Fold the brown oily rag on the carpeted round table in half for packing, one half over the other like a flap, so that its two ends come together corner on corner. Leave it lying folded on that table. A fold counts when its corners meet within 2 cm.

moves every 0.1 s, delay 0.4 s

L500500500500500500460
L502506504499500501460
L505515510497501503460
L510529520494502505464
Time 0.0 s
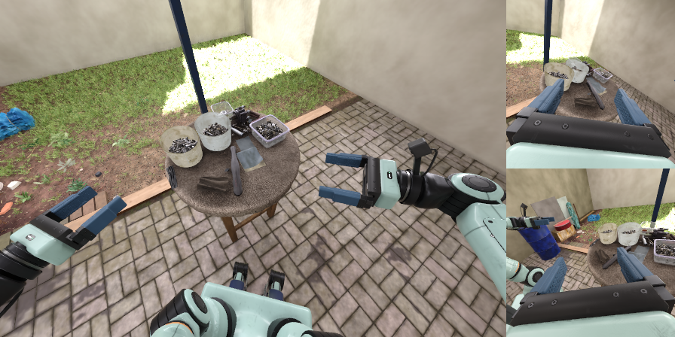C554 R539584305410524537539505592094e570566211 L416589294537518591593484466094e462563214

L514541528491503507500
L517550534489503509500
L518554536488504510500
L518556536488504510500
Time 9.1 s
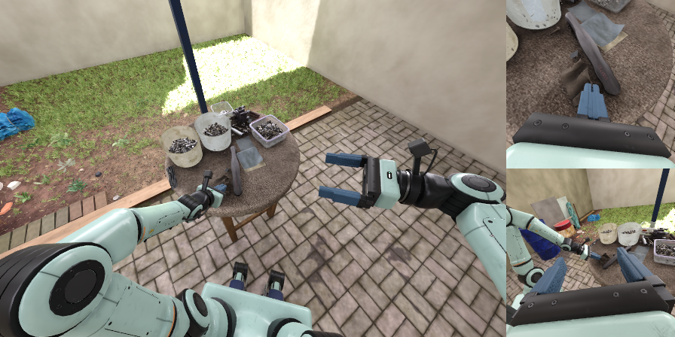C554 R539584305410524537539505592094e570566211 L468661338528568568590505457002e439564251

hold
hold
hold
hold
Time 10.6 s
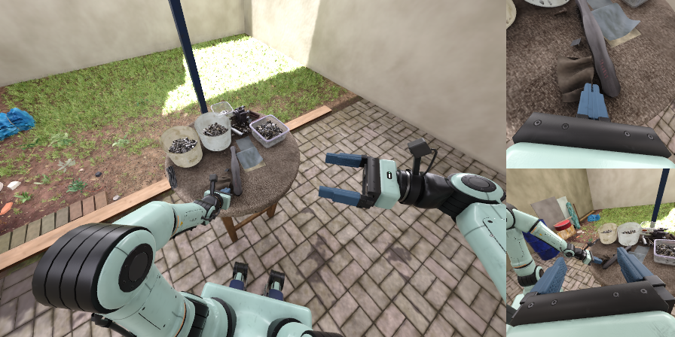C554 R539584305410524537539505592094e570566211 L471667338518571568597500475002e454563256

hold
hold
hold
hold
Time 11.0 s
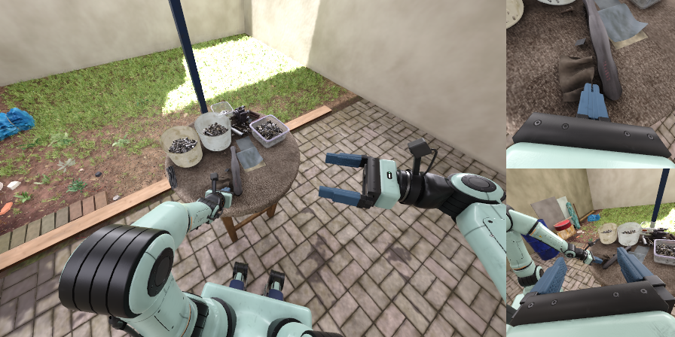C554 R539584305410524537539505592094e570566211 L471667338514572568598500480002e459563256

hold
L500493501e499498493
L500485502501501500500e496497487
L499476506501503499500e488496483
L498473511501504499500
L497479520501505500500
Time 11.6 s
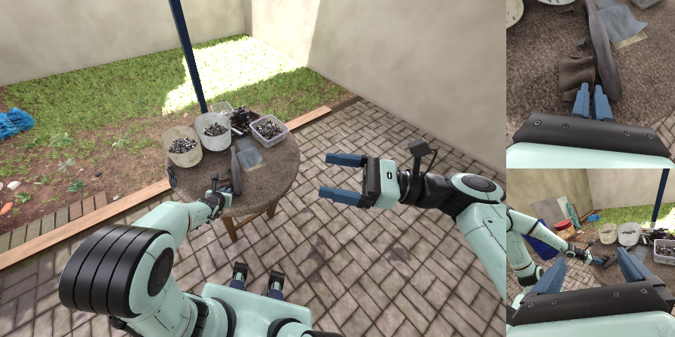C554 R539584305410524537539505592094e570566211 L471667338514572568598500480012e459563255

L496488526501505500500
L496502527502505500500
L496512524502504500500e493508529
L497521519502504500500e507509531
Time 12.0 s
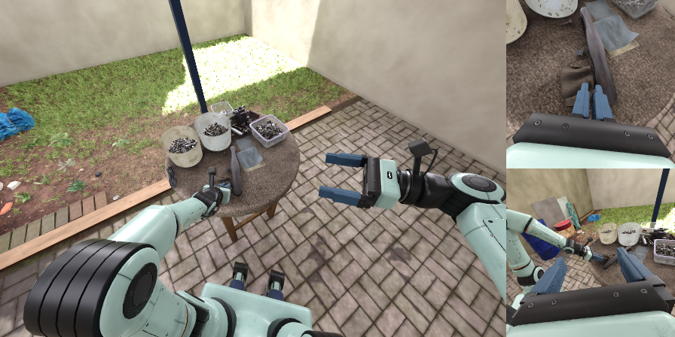C554 R539584305410524537539505592094e570566211 L470659341517571568597500477012e456562251

L498527515e517511532
L499527509500502499500e521511528
L499522504500502499500e520509521
L500513501e514505512
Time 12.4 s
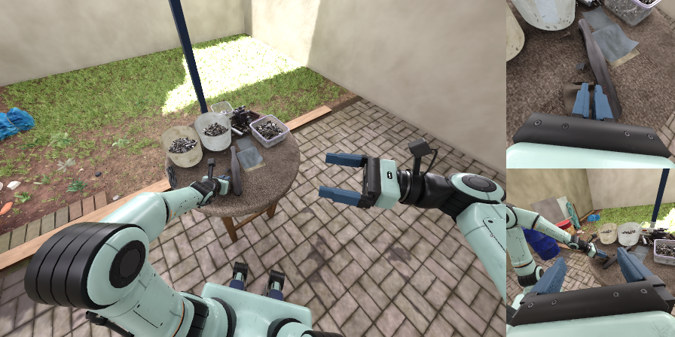C554 R539584305410524537539505592094e570566211 L469661350521570569596501471012e450565260

L500506500e507502505
L500497500e501499498
L499490499e496496491
L498482497
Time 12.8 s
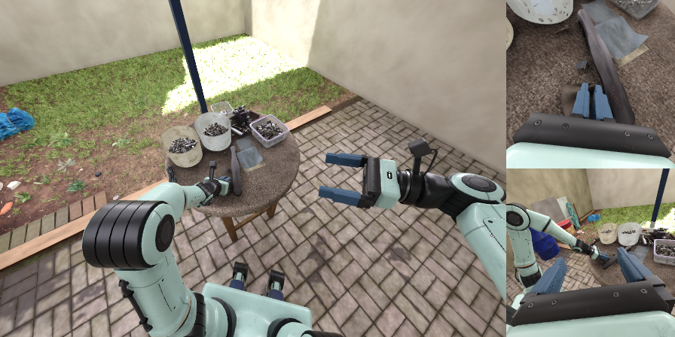C554 R539584305410524537539505592094e570566211 L469668353523570568595500469012e455567267

L496477493
L495475489
L492478484e481491471
L490483479
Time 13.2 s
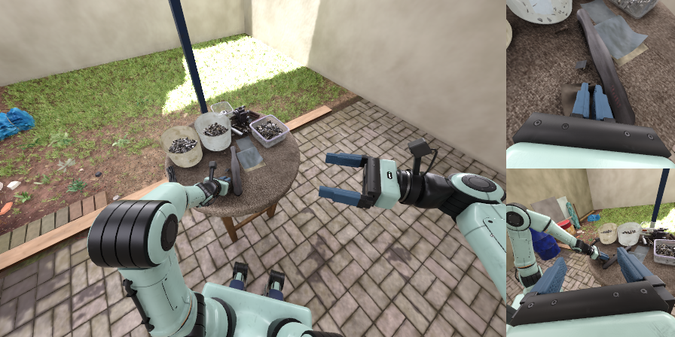C554 R539584305410524537539505592094e570566211 L469667352523569568595500468012e457567267

L488486475
L488490474e507493470
L489494476e511494475
L492498484e510496485
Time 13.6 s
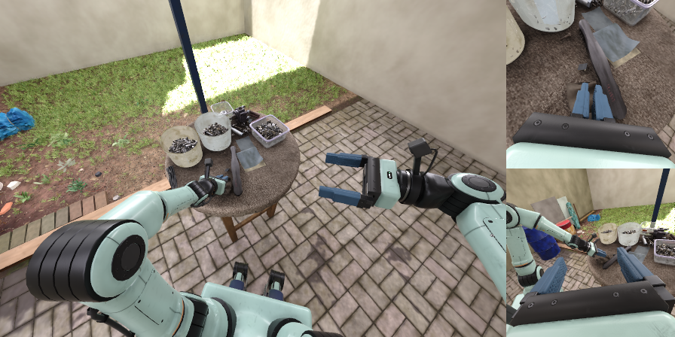C554 R539584305410524537539505592094e570566211 L467659348523570568595500468012e448564258

Le504498493
hold
L500500500
hold
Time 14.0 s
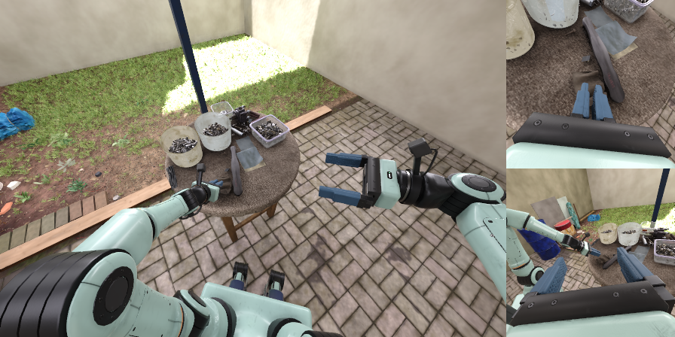C554 R539584305410524537539505592094e570566211 L463656340523569568595500468012e450562248

hold
L506501499500500500488
L513502498
L521504496500501500500
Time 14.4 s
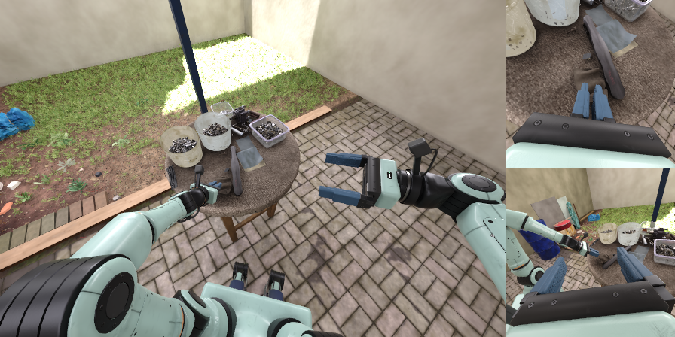C554 R539584305410524537539505592094e570566211 L462656339523569568595500468012e451561246

L525508495500502501500
L525514495499503501500
L520521496499504501500
L511527497499504500500
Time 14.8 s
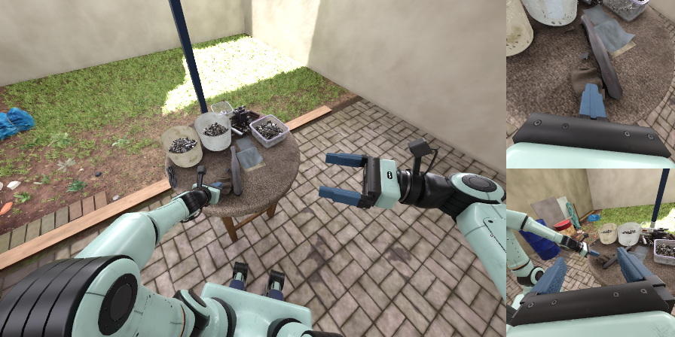C554 R539584305410524537539505592094e570566211 L465656338523569568595500468000e452561246

L504529498499503500500
L499524498499502500500
L497516499499502500500
L497508499
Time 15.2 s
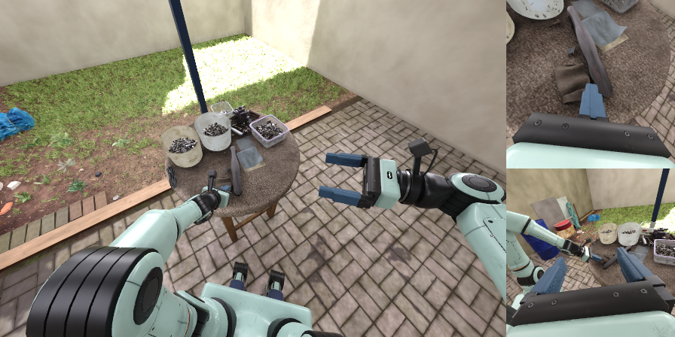C554 R539584305410524537539505592094e570566211 L473661337525570567594500465000e458562249

hold
L499496500
L498488500
L494475499e484492474
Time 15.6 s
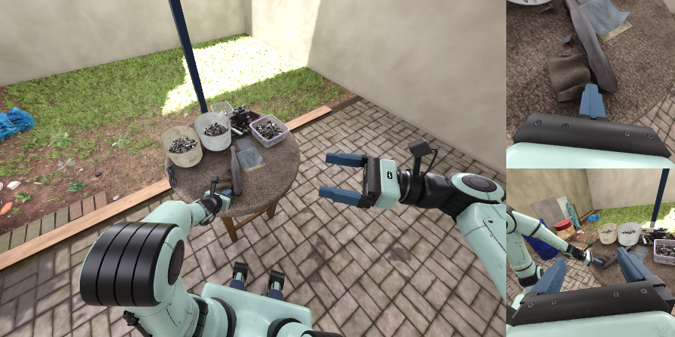C554 R539584305410524537539505592094e570566211 L473669336527571565593500462000e463564257

L489466497e482490465
L479463496e483491462
L472467495e487494466
L469476495e495497475
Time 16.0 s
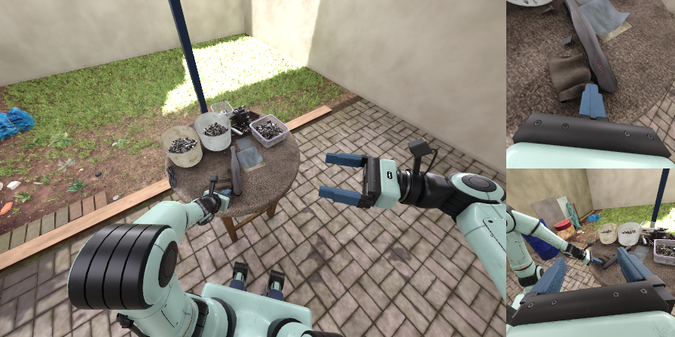C554 R539584305410524537539505592094e570566211 L472667336527571565592500462000e460564257

L472485494
L482493496
L491497498
hold
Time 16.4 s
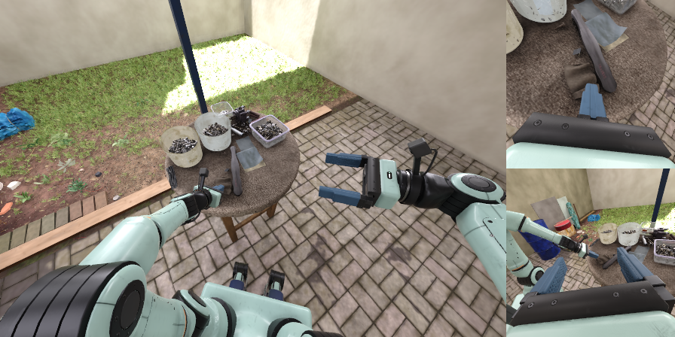C554 R539584305410524537539505592094e570566211 L465655335527571565592500462000e455561245

hold
hold
L493495499501501500540
L485489498502501499540
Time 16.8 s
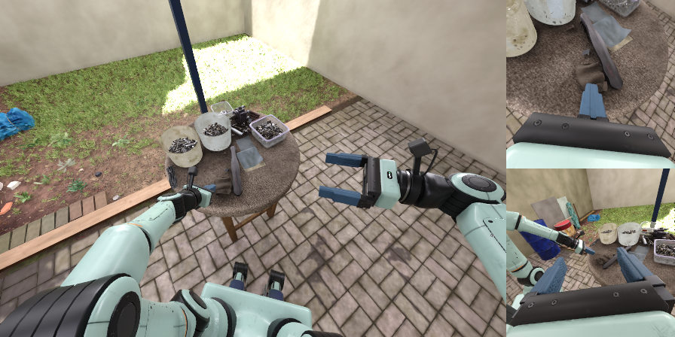C554 R539584305410524537539505592094e570566211 L459652333527571565592500462000e455560241

L473481496503502499540
L465476495504503498539
L459473494504504498500
L458472494504504498500
L464476494504503498500
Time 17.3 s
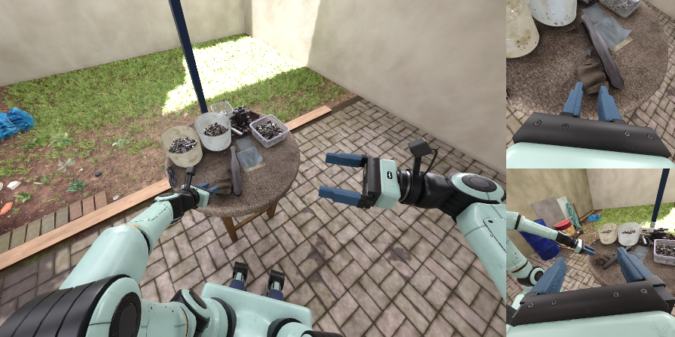C554 R539584305410524537539505592094e570566211 L457651333528570565592500461040e456560240

L473482495503502499500
L485490497
L493495499
hold
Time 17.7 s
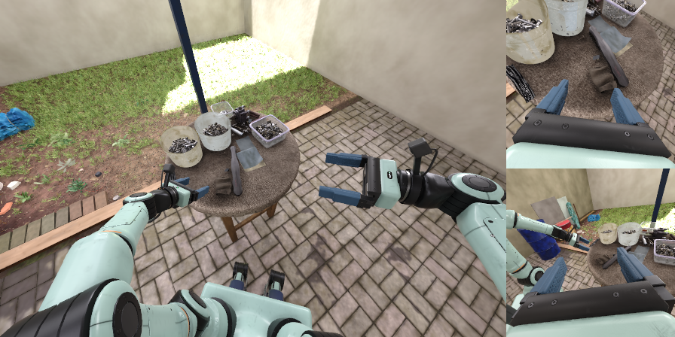C554 R539584305410524537539505592094e570566211 L442641331532566568590500457079e456560238

hold
hold
hold
hold
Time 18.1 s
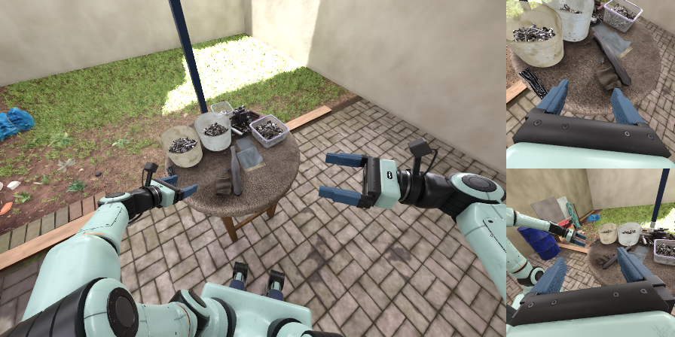C554 R539584305410524537539505592094e570566211 L437637330534564569590500456079e456560238

hold
hold
hold
hold
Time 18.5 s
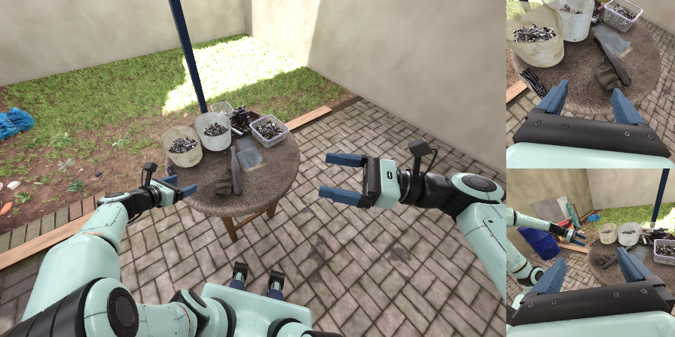C554 R539584305410524537539505592094e570566211 L437637330534564569590500456079e456560238

hold
hold
hold
hold
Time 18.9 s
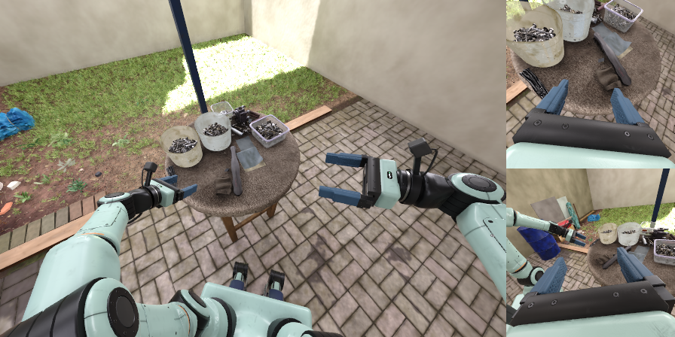C554 R539584305410524537539505592094e570566211 L437637330534564569590500456079e456560238

done
